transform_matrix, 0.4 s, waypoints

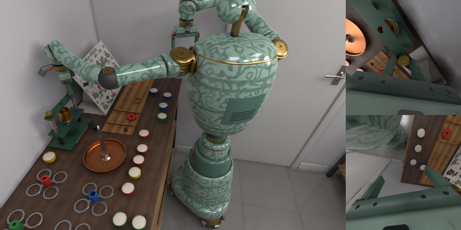R 236 158 374, 0 -1 -100, 0 100 -1, 110. L 209 754 223, -1 -2 -100, 97 25 -1, 37. Base. Camera -792 538 892, 71 -23 -67, -28 -96 4
right matrix: -1.000 0.001 -0.001 0.236 0.001 1.000 -0.015 0.158 0.001 -0.015 -1.000 0.374; gripper: 0.110
left matrix: -0.245 0.969 -0.009 0.209 0.969 0.245 -0.018 0.754 -0.016 -0.013 -1.000 0.223; gripper: 0.037
base: 0.000 0.000 0.000

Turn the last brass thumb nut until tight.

left matrix: -0.801 0.599 0.005 0.209 0.599 0.801 -0.020 0.755 -0.016 -0.013 -1.000 0.223
